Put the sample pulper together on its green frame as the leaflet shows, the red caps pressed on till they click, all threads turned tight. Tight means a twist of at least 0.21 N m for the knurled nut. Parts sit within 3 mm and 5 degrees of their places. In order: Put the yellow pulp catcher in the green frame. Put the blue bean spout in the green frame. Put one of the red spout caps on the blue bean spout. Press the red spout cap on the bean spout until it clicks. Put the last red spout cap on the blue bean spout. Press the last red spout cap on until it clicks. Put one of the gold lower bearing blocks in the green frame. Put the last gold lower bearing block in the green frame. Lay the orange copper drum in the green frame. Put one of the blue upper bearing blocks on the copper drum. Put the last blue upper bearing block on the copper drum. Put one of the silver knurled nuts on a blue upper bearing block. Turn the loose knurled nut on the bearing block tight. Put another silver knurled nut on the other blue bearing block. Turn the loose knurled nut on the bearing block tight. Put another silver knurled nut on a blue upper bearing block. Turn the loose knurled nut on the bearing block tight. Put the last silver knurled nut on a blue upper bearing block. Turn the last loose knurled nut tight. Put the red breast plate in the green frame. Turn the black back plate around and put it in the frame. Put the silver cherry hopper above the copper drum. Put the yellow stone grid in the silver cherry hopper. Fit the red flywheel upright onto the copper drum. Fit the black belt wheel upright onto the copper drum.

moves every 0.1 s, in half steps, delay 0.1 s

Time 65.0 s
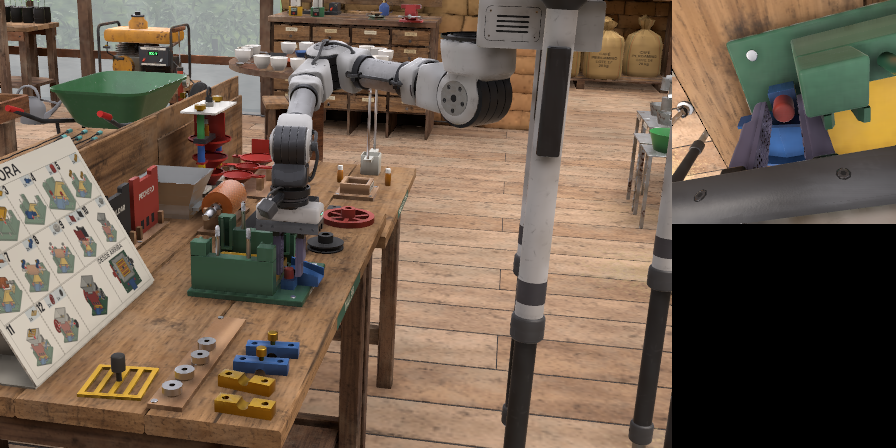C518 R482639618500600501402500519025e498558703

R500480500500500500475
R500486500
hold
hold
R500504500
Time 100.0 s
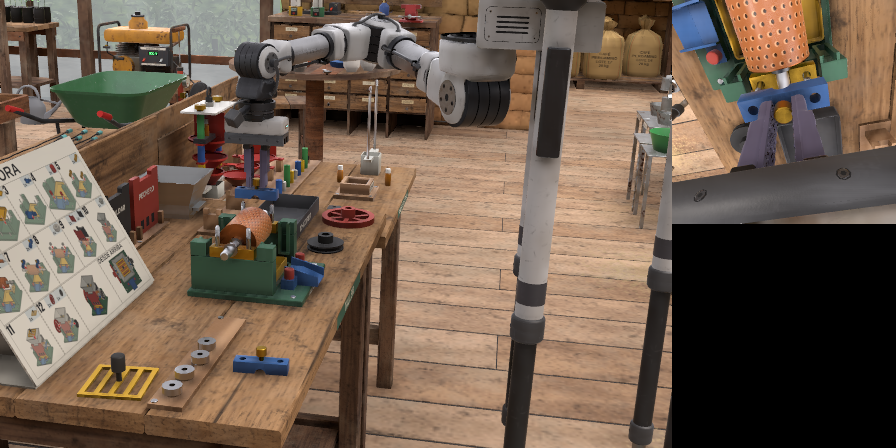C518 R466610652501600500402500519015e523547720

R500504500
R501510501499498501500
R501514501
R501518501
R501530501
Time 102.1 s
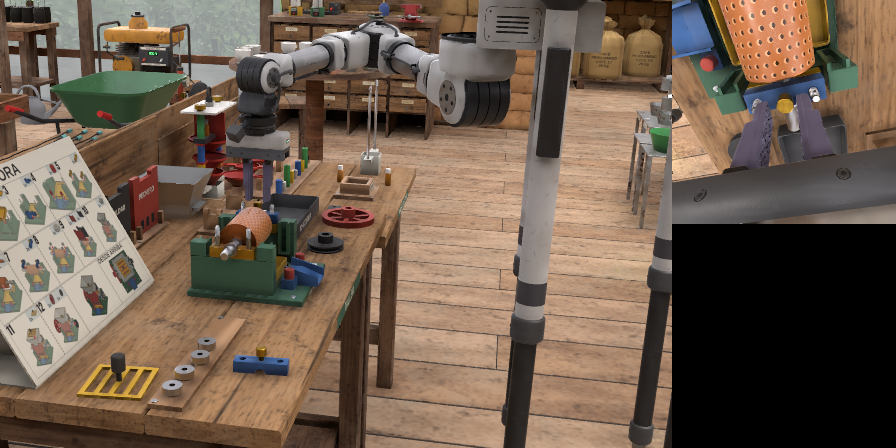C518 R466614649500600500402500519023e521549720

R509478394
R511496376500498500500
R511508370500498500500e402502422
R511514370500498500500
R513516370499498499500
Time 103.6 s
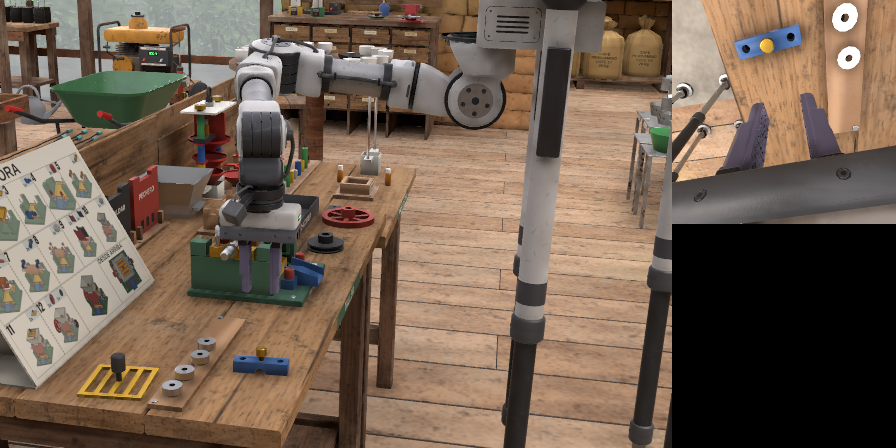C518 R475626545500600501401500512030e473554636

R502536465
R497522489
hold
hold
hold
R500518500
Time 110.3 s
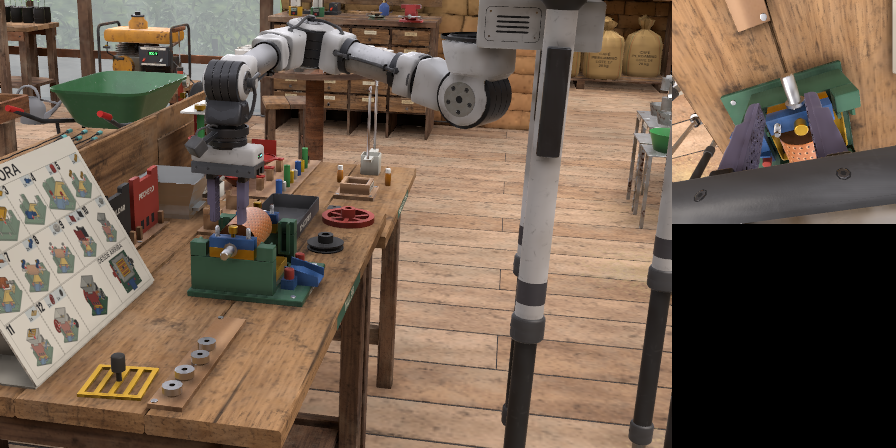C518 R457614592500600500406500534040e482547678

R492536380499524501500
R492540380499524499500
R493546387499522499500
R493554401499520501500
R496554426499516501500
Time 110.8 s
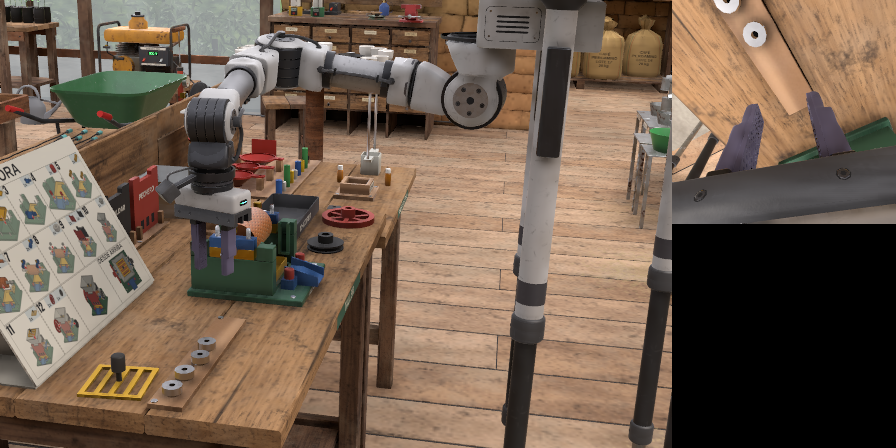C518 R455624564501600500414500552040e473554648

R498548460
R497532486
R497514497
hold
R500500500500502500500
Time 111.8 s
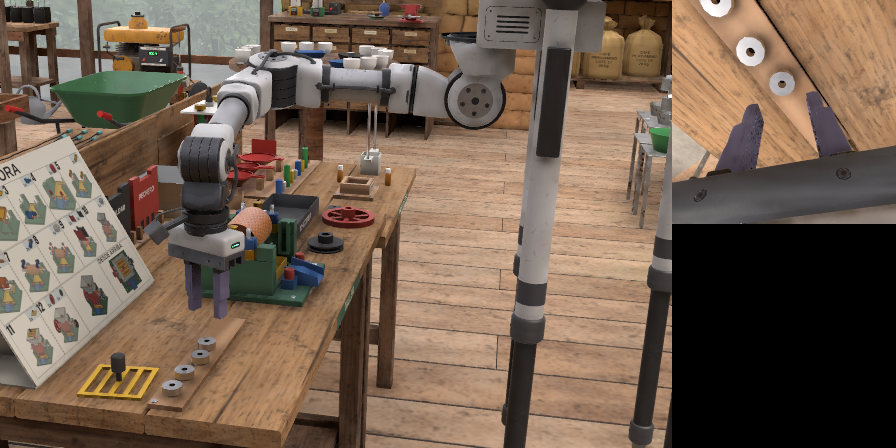C518 R454635556500600500415500553040e473559643

R503550500500482500500
R500550500500486500500
R500538500
R500520500
hold
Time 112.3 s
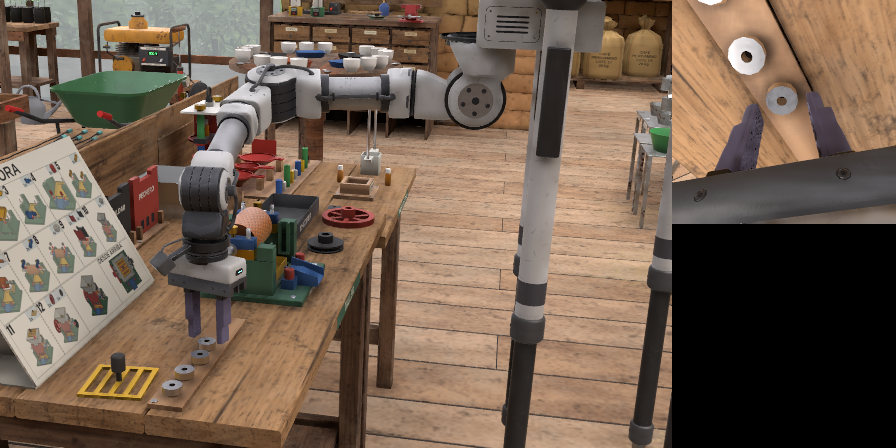C518 R455645556501600500410501545040e473565641

R501502499
R500500500500500500460
R500500500
hold
hold
hold
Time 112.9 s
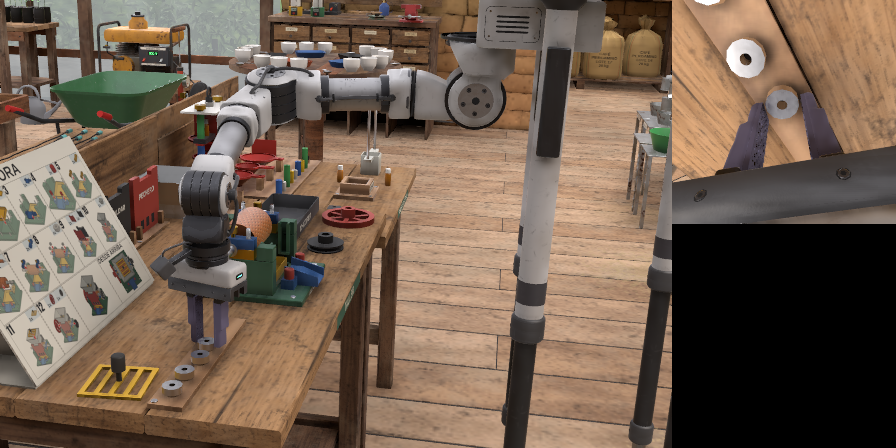C518 R455646556501600500410500545025e473565641

hold
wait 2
R500476503
R503450511500504500500
R508430543500514500500
R514422575500524500500
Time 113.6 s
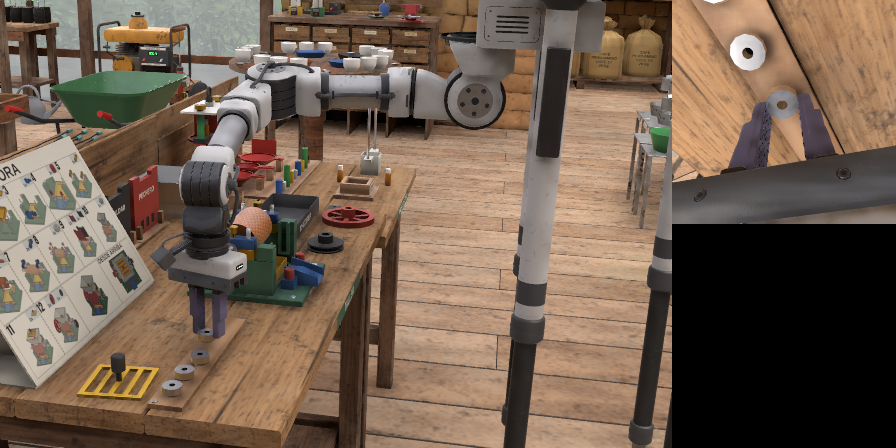C518 R455639558500600500412500547025e473559647

R518422594500528500500e517454598
R521428602501532499500e525458604
R521434608501534499500
R522438609501534499500
R522444612501536499500
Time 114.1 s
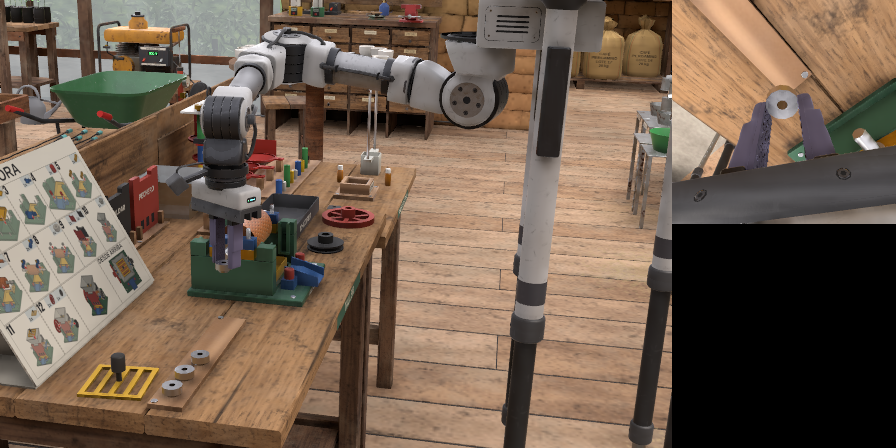C518 R460619585500600500428500570025e481547675

R522450612500536497500
R522464604500532497500
R518484588501528499500
R510508557501518499500
R504524524501508499500
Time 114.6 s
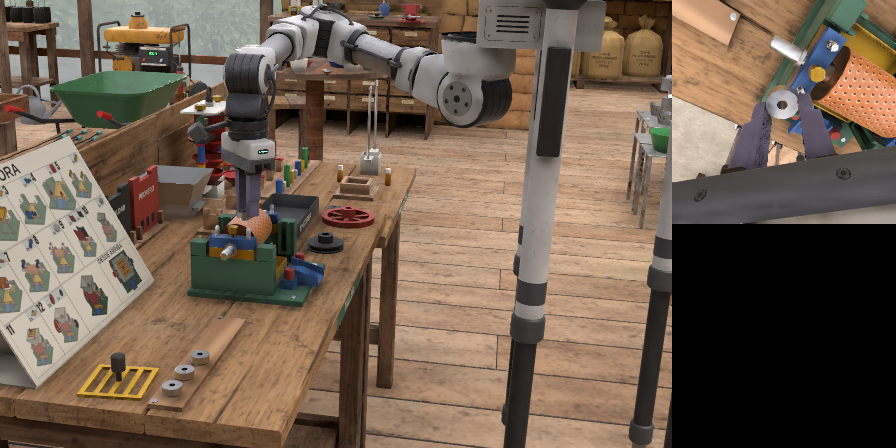C518 R466610611500600500452500587025e495541696

R501520507
hold
hold
hold
R499504499
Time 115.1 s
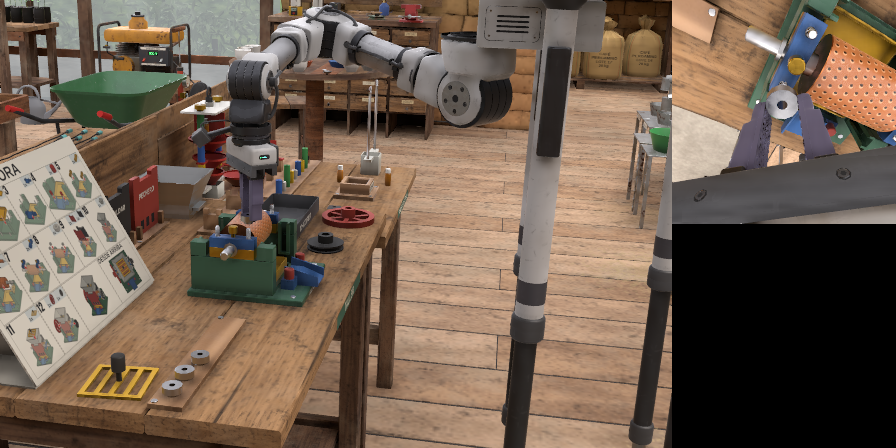C518 R466613613501600500453500588025e495542697

R499510499
R500514500
R501518501
R500522500
R500524500500508500500
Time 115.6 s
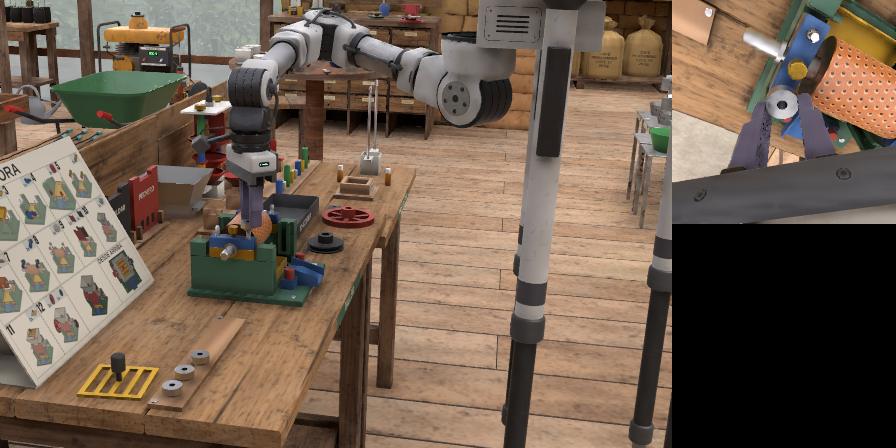C518 R466618613501600501454500589025e494544696

R501516499500546500500
R501504496500588500500
R499502496500608500500e499490496
R499502496500610500500
R499502496500612500500
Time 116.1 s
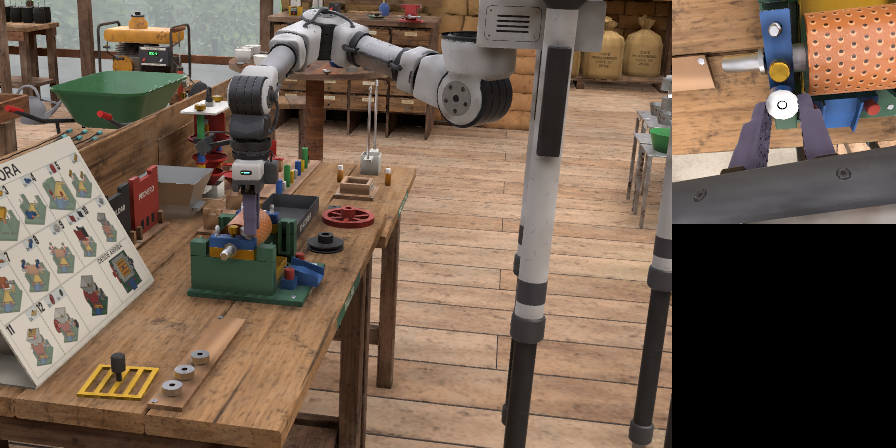C518 R466619612501600500526500597025e494542695

R497500497500612500500
R496498499500612500500
R496496499500604500500
R497494500500564500500
R499494501500524500500
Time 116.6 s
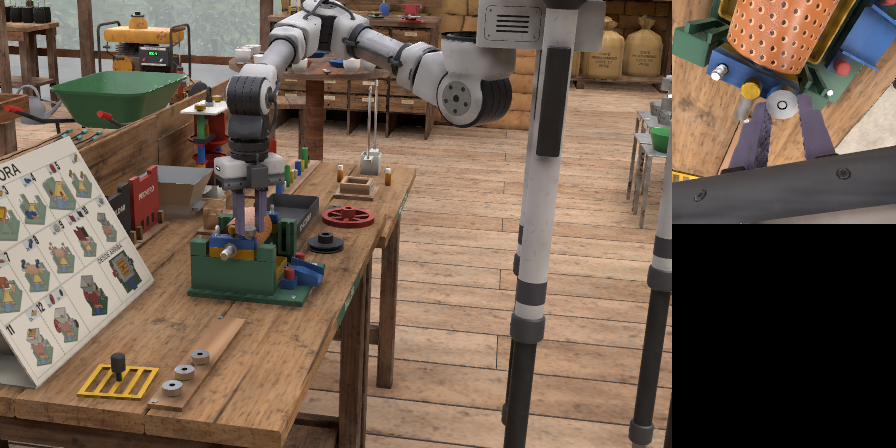C518 R466619611500600499593500538025e494537693

hold
hold
R500494503500498500510
R501494501500498500508
hold
hold
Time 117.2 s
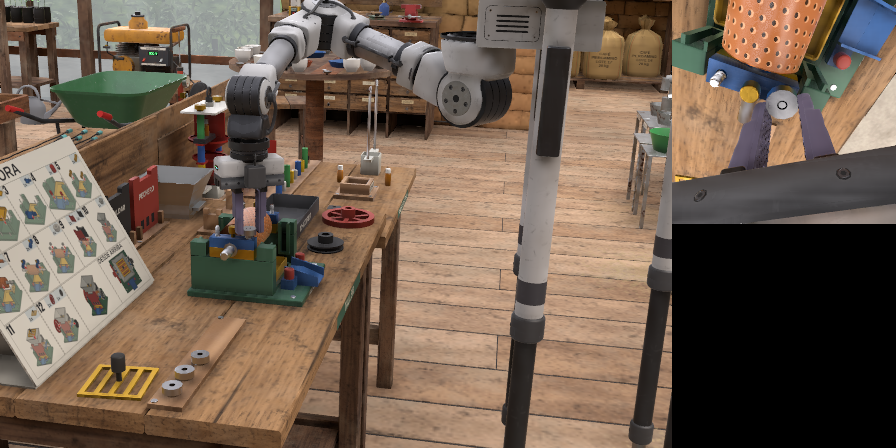C518 R466619611501600499593500537025e494537693

hold
hold
R499500501501494499500
R499498501503468500500
R501494501503442497500
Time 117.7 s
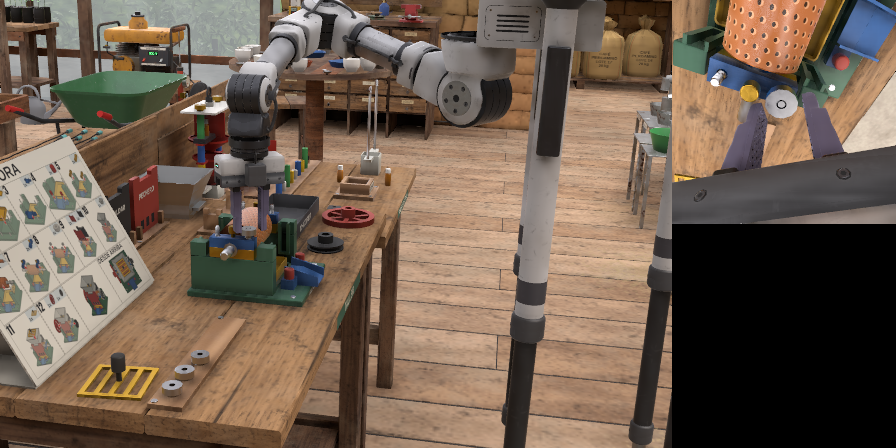C518 R465618611501600500588499547033e494537693

R504492499505434476500
R504494496508438453500e458540457
R504498493511440442500
R504500496512440441500
R506504497512440441500e449532410
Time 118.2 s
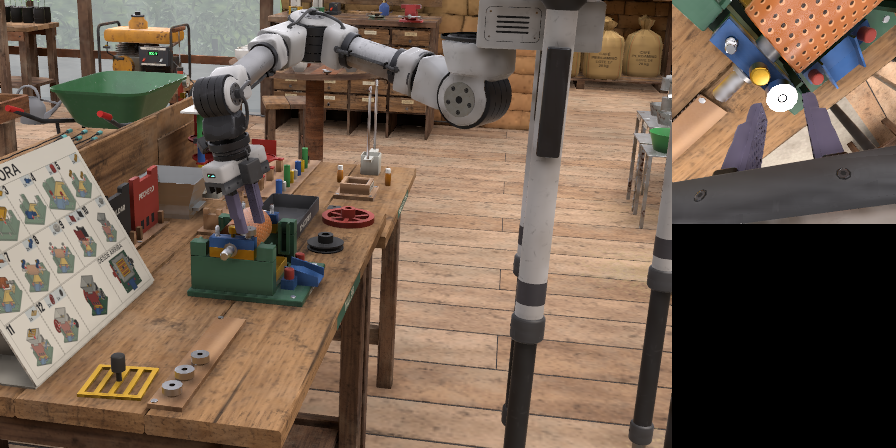C518 R467617610537592516541468586033e483546680

R509508497511442445500e458508402
R513514493506464466500e477484427
R514516486e492486466
R510514479
R502514473
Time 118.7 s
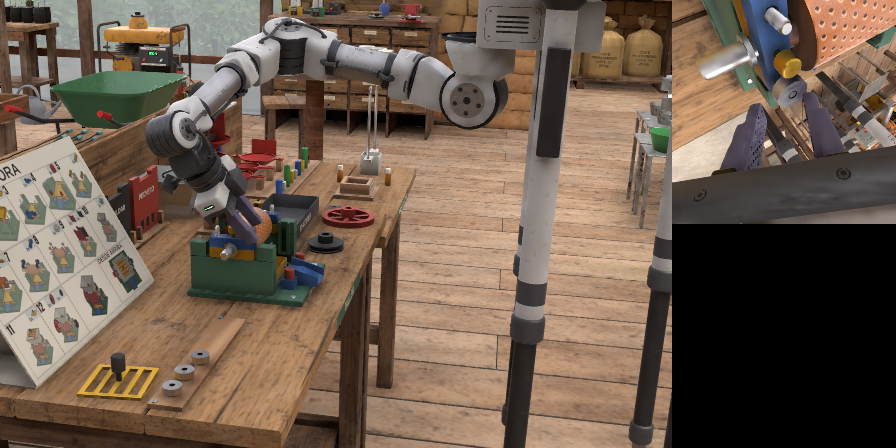C518 R469618608553578534506457590035e477546664

R486514477
R475512488
R472512505
R477512519e503490506
R491512528497500503500e508474514
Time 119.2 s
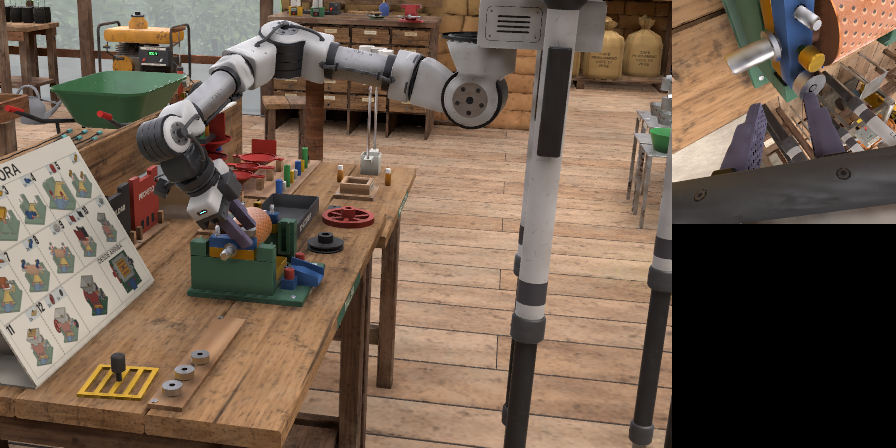C518 R465619606554577534506456590034e476546660

R504514530e511476523
R518512522e509488527
R527512510
R528512495
R522512482
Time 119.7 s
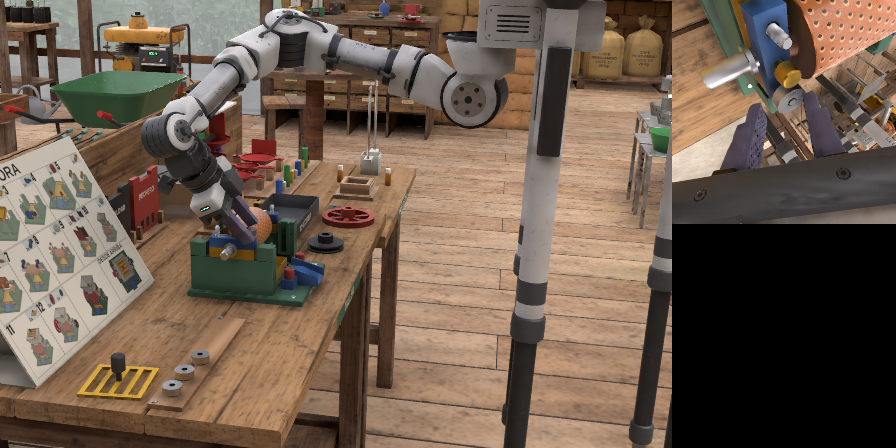C518 R468619610553578534506456590035e478541663

R508512473
R492512472
R478512483
R470514495
R473514512
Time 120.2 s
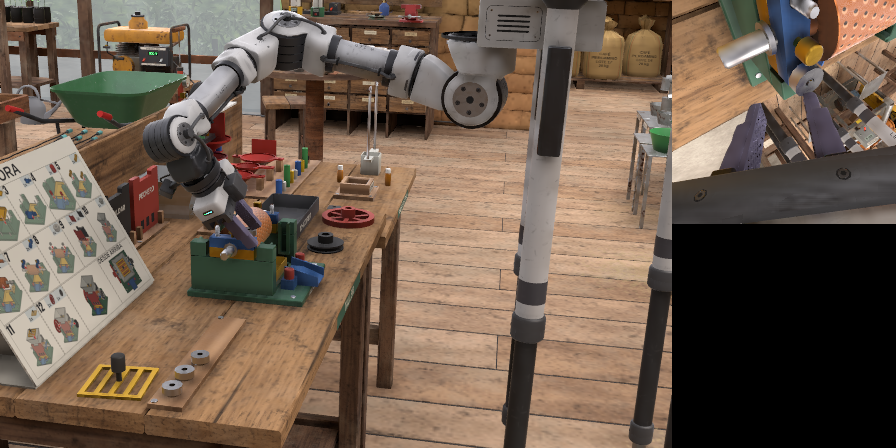C518 R467619605554577534506456590035e476543658

R483514525
R497514531
R512514530
R525514517
R530512502
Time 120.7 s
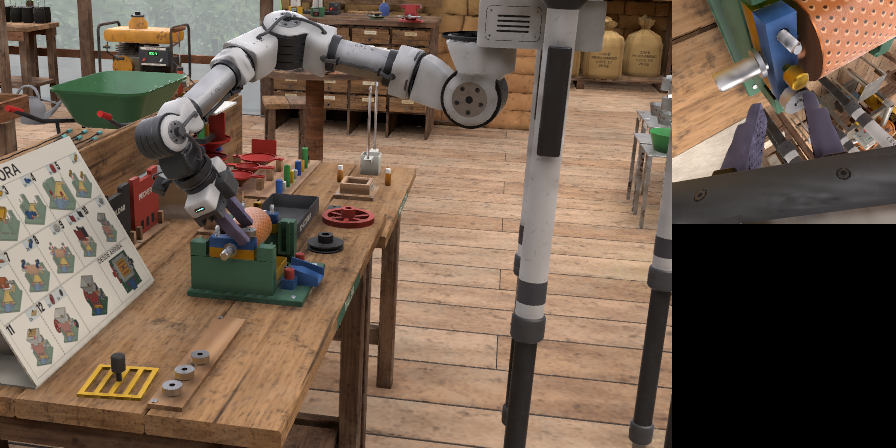C518 R466619610553578534506456590034e478542663

R524512488
R513512476
R499512473
R485512476
R475512488
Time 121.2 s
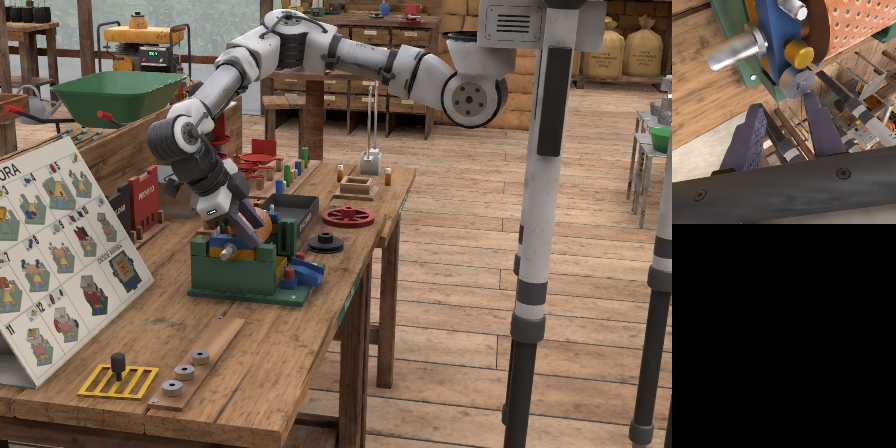C518 R469619606553577535506456590035e477543659

R470512504
R477514519
R488514528
R504514530
R518514524
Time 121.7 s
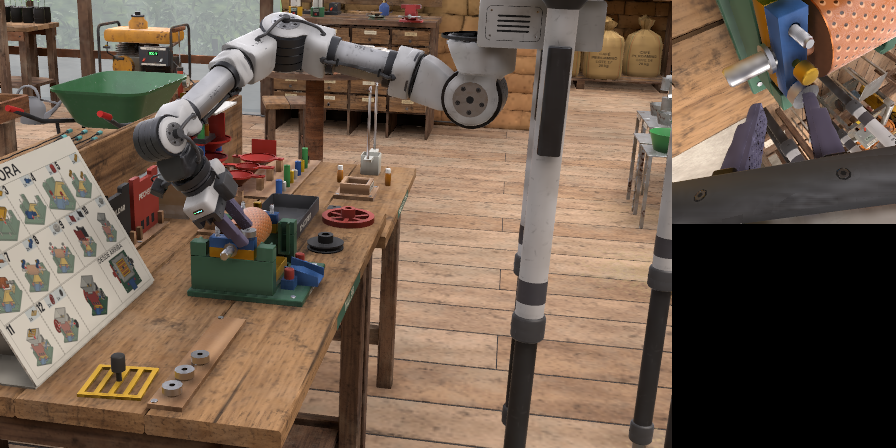C518 R465619609553577534506456590034e477543661

R528512509
R528512495
R520512481
R509512472
R493514473
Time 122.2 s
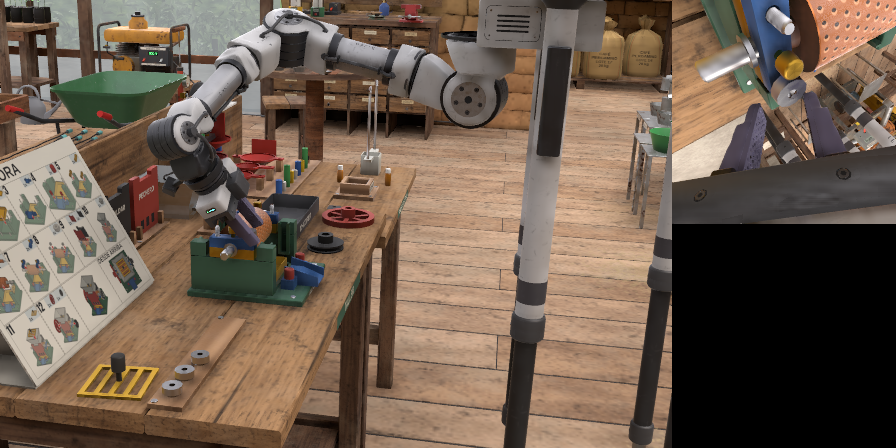C518 R469619607553577535506456590036e477542661

R478514480
R472514494
R472514511
R480514522
R494514531
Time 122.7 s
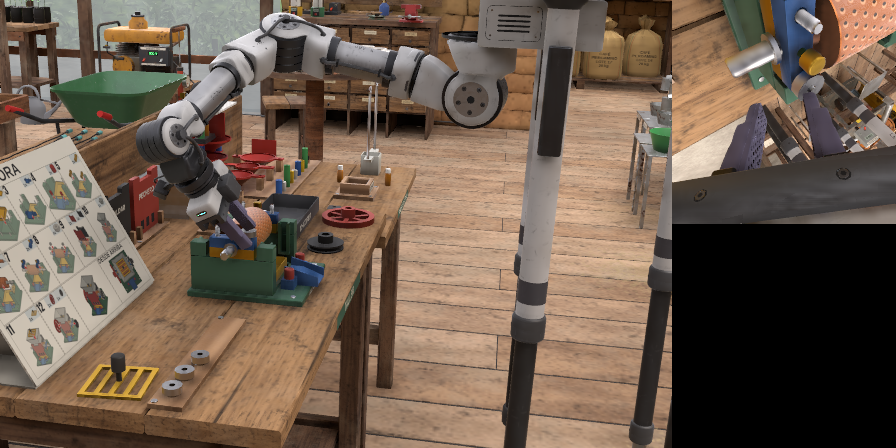C518 R465619606554577534506456590033e477543659

R508514528
R519512520
R520504512
R511494506496500504500
R503490503484500521500e520480550
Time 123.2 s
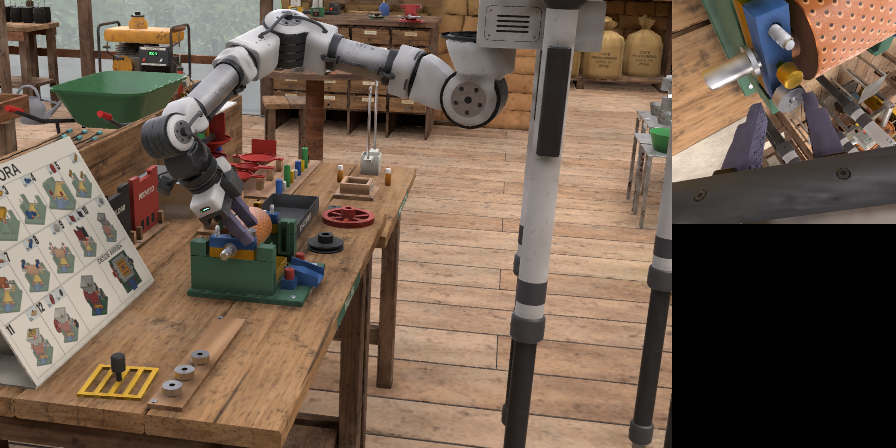C518 R467619610553578534506457590033e478541664

R497488503472502541500e537468578
R497492506469502549500e548460587
R496498507469500549500e551482593
R494504506468500550500e552506597
R496508504471500548500e552508586
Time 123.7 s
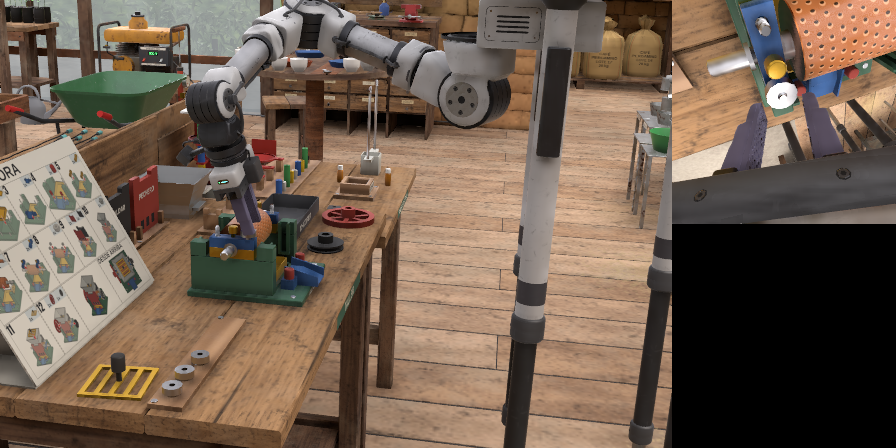C518 R467617612518598512517485597033e490536687

R499508501481496529500
R500510500493494510483
R499510499
R500506500501498499500
hold
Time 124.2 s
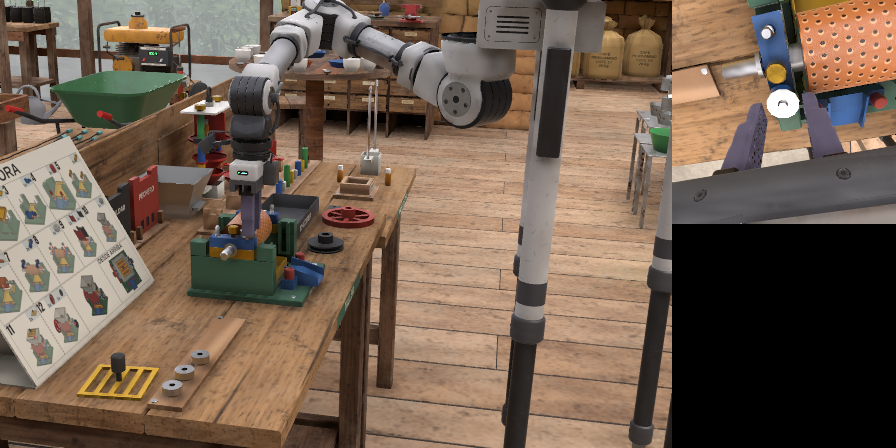C518 R466620612500600501516499599033e494537693

hold
hold
R500500500500506500500
R499500499500538500500
R499500499500572500500
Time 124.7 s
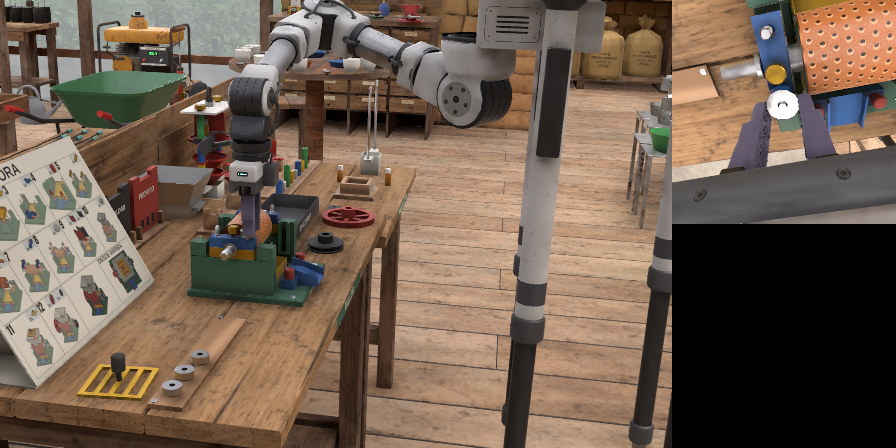C518 R466620612500600501527499596026e494536693

R499500499500586500500
R499500499500584500500e496514501
R497500500500556500500
Re500514508
R494500506501506501500
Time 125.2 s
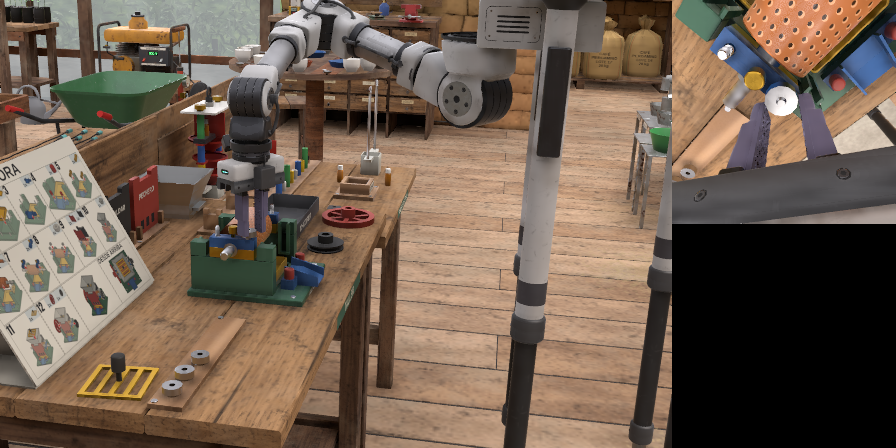C518 R466620610501600500574499568027e494538693

hold
hold
R494500506501540501500
R491500506501572501500
R491500508503556500500
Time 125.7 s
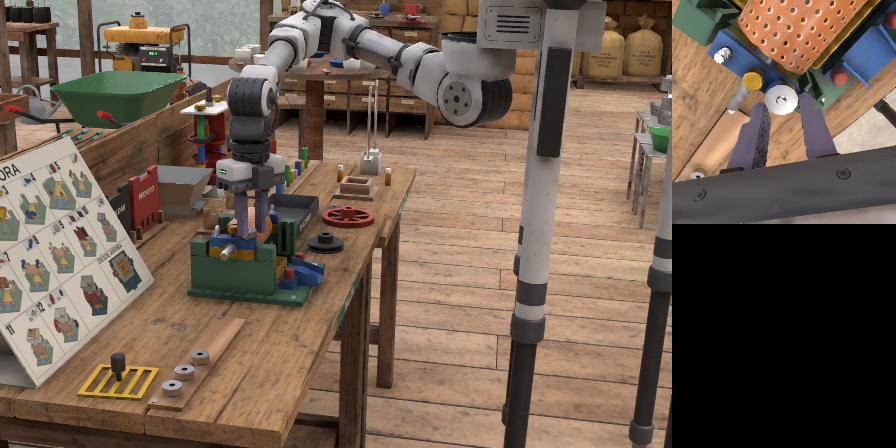C518 R466620610501600499585500552026e494537692

R493500513504522501500
hold
hold
R494500517504502501510
R494500517504502501508
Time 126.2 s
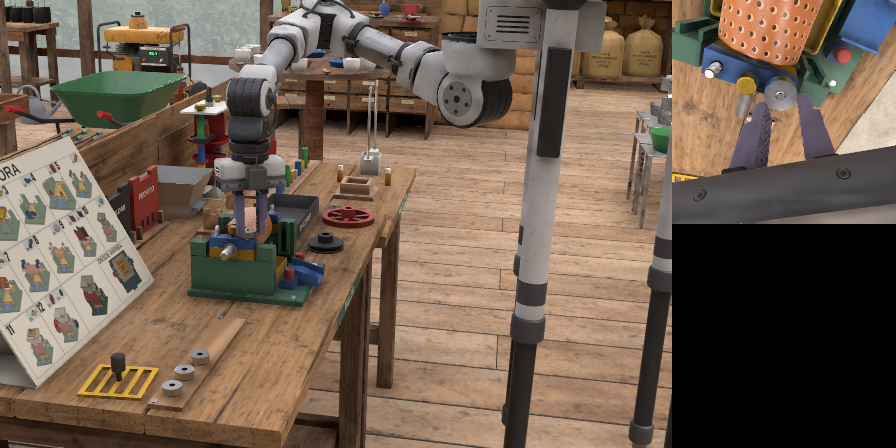C518 R466620609501600498592500538025e494536692

hold
hold
R499496504
R500480494503498500500
R499464484501490501507
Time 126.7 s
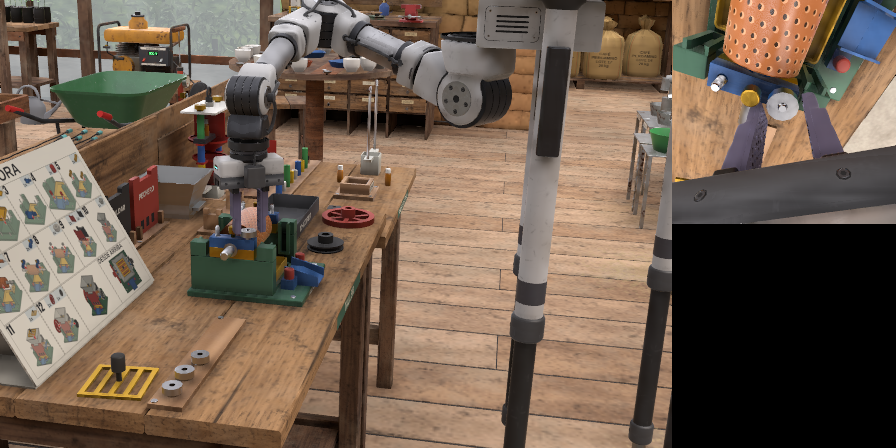C518 R465618611501600500593499538033e494535692

R491466450501468501500
R485482409500446500500
R481502382500432500500
R479516375500426500500
R479524372500424500500
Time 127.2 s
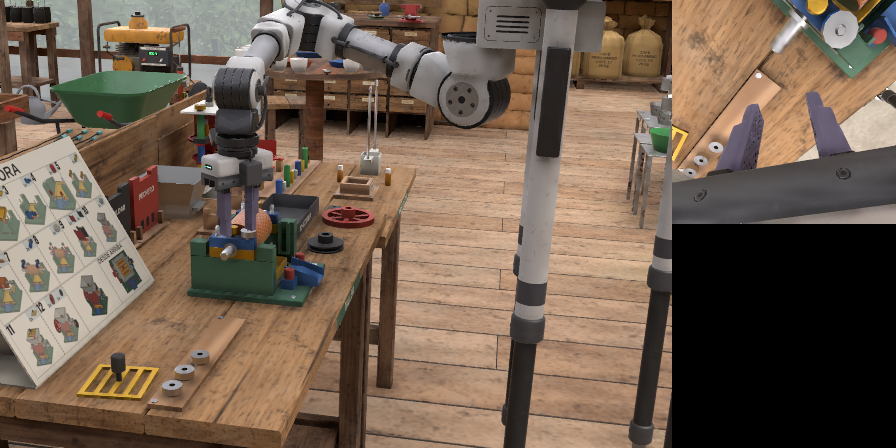C518 R461615583501600501557499582040e482538672

R479528372499424501500
R478534374499424501500
R478540377499426501500
R481548385499432501500
R483554402499440501500
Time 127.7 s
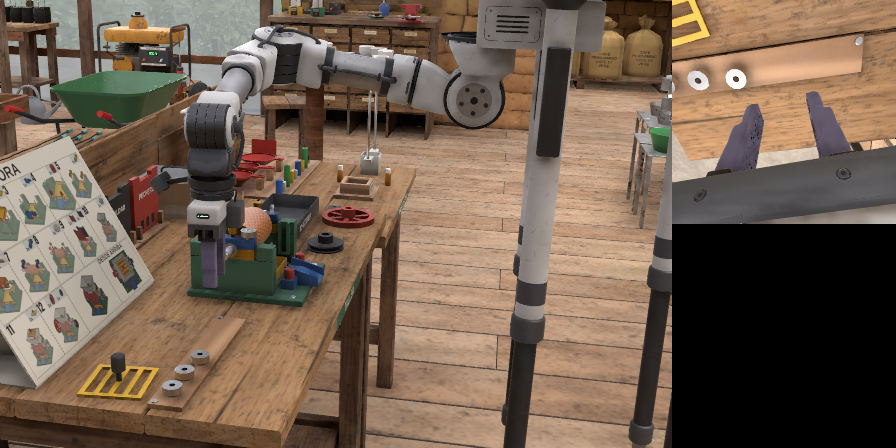C518 R455626551501600501493499600040e473550640

R488550436499460501500
R493542470499482501500
R497526491499494501500
R499510499
hold
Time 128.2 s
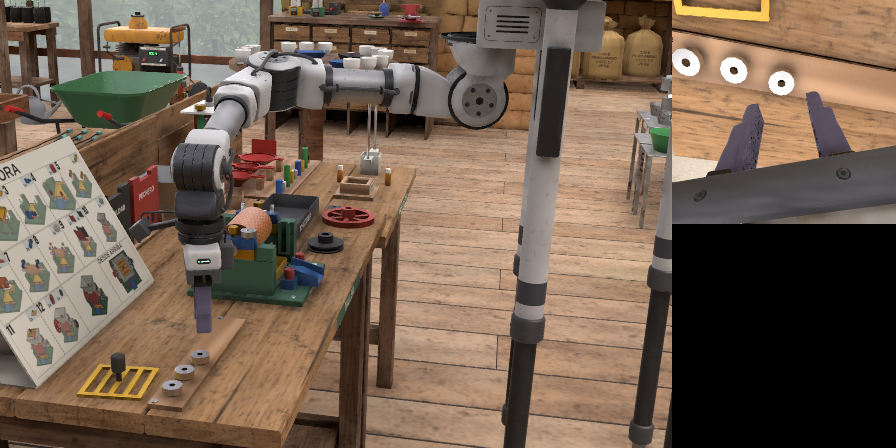C518 R454633544500600500479500598040e473557630

hold
R500516500499504501500
R499534499500508500500
R500546500500508500500
R501548499
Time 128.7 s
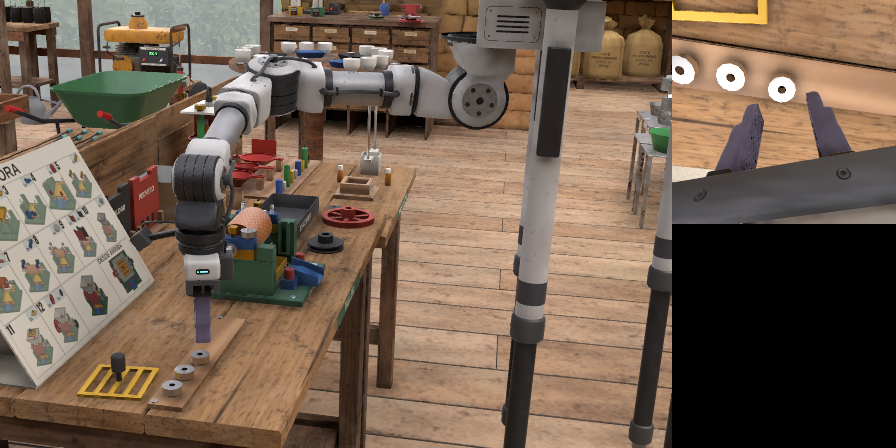C518 R454641544500600500484500599040e473560629

R501538499500502500500
R500526500
hold
hold
R500500500500500500460
